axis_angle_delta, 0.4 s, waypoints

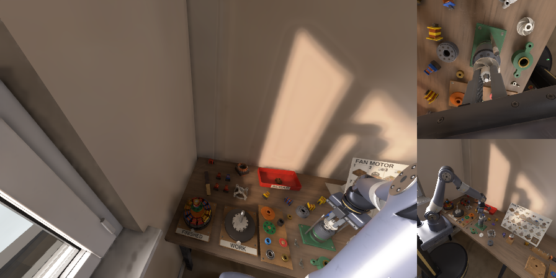R 424 -225 163, 0 0 -100, -83 -56 0, 15. Base. Camera 24 179 764, 77 24 -59, 30 -95 0

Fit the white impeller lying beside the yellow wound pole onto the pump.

position: 0.1 0.0 -2.8; gripper: 0.0
base: 0.0 0.0 0.0
